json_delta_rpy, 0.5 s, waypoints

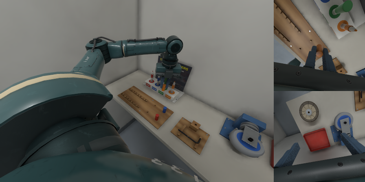R 508 -204 266, 0 0 -100, 0 100 0, 110. L 467 311 136, 0 0 -100, 71 -70 0, 17. Base. Head 51 41. Camera 82 66 480, 47 59 -66, 78 -62 0

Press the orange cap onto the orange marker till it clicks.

{"right": {"position": {"x": 0.0, "y": -0.1, "z": -0.3}}, "left": {"position": {"x": 91.2, "y": -3.8, "z": 38.0}, "rotation": {"roll": 0.1, "pitch": -0.2, "yaw": 0.0}, "grip": 0.00}, "base": {"forward": -0.1, "left": 0.1, "turn_left": 0.0}}
